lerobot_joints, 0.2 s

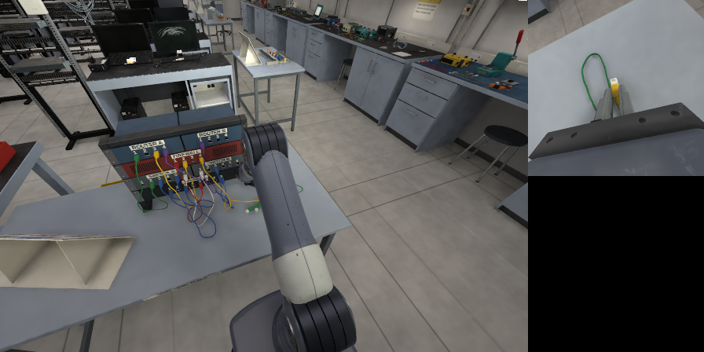R joints 1 63 74 -49 61 130, 555 -154 35, -10 -66 -74, -99 15 0, 13. Torso joints 525. Base. Head -20 45. Camera 19 125 753, 66 -24 -71, -34 -94 0
{"j1.pos": 0.8, "j2.pos": 63.3, "j3.pos": 74.2, "j4.pos": -49.3, "j5.pos": 60.8, "j6.pos": 130.4, "grip.pos": 12, "t1.pos": 524.8, "forward.pos": 0.0, "left.pos": 0.0, "turn_left.pos": 0.0, "pan.pos": -20.1, "tilt.pos": 45.0}

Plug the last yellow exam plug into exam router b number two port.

{"j1.pos": -0.4, "j2.pos": 59.7, "j3.pos": 76.4, "j4.pos": -50.2, "j5.pos": 61.0, "j6.pos": 128.0, "grip.pos": 0, "t1.pos": 524.8, "forward.pos": 0.0, "left.pos": 0.0, "turn_left.pos": 0.0, "pan.pos": -20.1, "tilt.pos": 45.0}
